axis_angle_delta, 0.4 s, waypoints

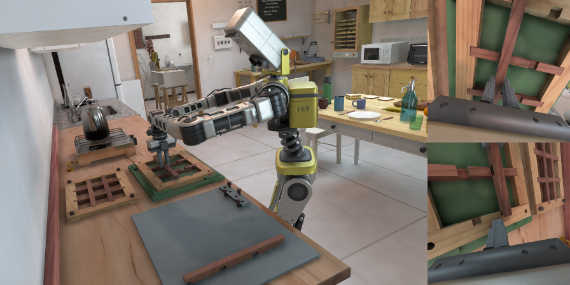R 594 29 52, 27 52 -81, 64 53 55, 0. L 514 168 55, 0 0 -100, -77 -64 0, 16. Base. Camera 4 1318 544, 23 -92 -32, -97 -21 -10

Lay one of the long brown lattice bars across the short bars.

right position: -0.3 -0.3 -3.0; rotation: -0.61 0.79 0.01 3.1; gripper: 0.1
left position: 0.2 0.1 -1.3; rotation: 0.06 1.00 -0.01 0.2; gripper: 0.0
base: 0.0 0.0 0.0
